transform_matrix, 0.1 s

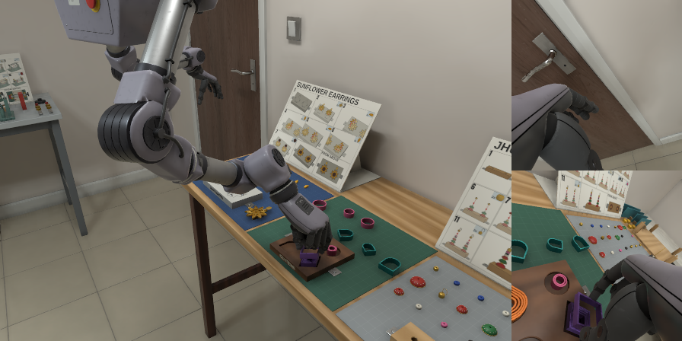R 128 -432 59, 0 0 -100, 24 -97 0, 20, tips 15 22 125, 23 72 125, 5 43 70, -11 41 62, -27 39 56. L 592 425 158, 0 0 -100, -100 0 0, 96, tips 15 12 123, 26 -105 124, 5 -106 125, -16 -106 122, -40 -102 103. Base. Camera -482 -837 614, 66 61 -44, 67 -74 -3
right matrix: 0.972 0.236 -0.005 0.128 0.236 -0.972 0.004 -0.432 -0.004 -0.004 -1.000 0.059; gripper: 0.020; thumb: 0.015 0.022 0.125; index: 0.023 0.072 0.125; middle: 0.005 0.043 0.070; ring: -0.011 0.041 0.062; little: -0.027 0.039 0.056
left matrix: 0.000 -1.000 0.000 0.592 -1.000 0.000 0.000 0.425 0.000 0.000 -1.000 0.158; gripper: 0.096; thumb: 0.015 0.012 0.123; index: 0.026 -0.105 0.124; middle: 0.005 -0.106 0.125; ring: -0.016 -0.106 0.122; little: -0.040 -0.102 0.103
base: 0.000 0.000 0.000

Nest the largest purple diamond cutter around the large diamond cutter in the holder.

right matrix: 0.972 0.236 -0.005 0.129 0.236 -0.972 0.004 -0.432 -0.004 -0.005 -1.000 0.049; gripper: 0.006; thumb: 0.016 0.027 0.124; index: 0.023 0.067 0.125
left matrix: 0.000 -1.000 0.000 0.593 -1.000 0.000 0.000 0.424 0.000 0.000 -1.000 0.159
